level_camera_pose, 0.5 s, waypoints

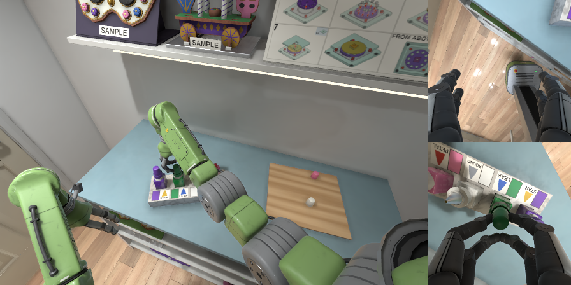R -160 605 477, -1 100 1, -86 0 -51, 19, tips 18 -16 146, 18 20 145, -18 5 142, -18 -5 142. L -391 610 221, 0 100 0, 99 0 17, 126, tips 18 74 147, 18 -74 147, -18 -74 147, -18 74 147. Base. Head -10 45. Camera 760, 0 71 71, 100 0 0
R460651369499600501414500449019t500500500i500500500m500500500r500500500 L402652305500600500599500517126t500500500i500500500m500500500r500500500 B500500500 E500500

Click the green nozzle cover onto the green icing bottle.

R460652369499600500414499450005t500525488i500464482m500480488r500520488 L402653306500600500599500517126
